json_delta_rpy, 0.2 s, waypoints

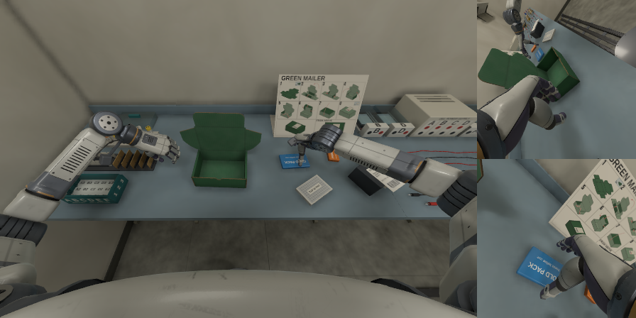R 606 -259 65, 0 0 -100, 100 7 0, 96, tips 15 -12 123, 21 106 124, 4 106 126, -12 107 122, -27 101 104. L 519 273 128, 20 -1 -98, 4 100 0, 33, tips 15 -23 124, 21 -71 125, 4 -71 125, -13 -72 121, -27 -73 109. Base. Head 0 52. Camera 125 0 636, 62 0 -79, 0 -100 0

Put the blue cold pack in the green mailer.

{"right": {"position": {"x": 0.1, "y": -0.2, "z": -33.3}, "grip": 0.99, "thumb": {"thumb_x": 0.0, "thumb_y": -0.3, "thumb_z": -0.3}, "index": {"index_x": 0.0, "index_y": -0.1, "index_z": 0.0}, "middle": {"middle_x": 0.0, "middle_y": 0.2, "middle_z": 0.0}, "ring": {"ring_x": 0.1, "ring_y": 0.0, "ring_z": 0.0}, "little": {"little_x": -0.9, "little_y": 3.2, "little_z": -2.1}}, "left": {"position": {"x": 0.2, "y": -0.2, "z": 0.0}, "grip": 0.35, "thumb": {"thumb_x": -0.1, "thumb_y": -0.1, "thumb_z": 0.0}, "index": {"index_x": 0.0, "index_y": 0.2, "index_z": 0.0}, "middle": {"middle_x": 0.0, "middle_y": -0.8, "middle_z": -0.2}, "ring": {"ring_x": 0.1, "ring_y": 0.8, "ring_z": -0.1}, "little": {"little_x": -0.1, "little_y": -0.1, "little_z": 0.0}}, "head": {"pan": -0.1, "tilt": 0.0}}
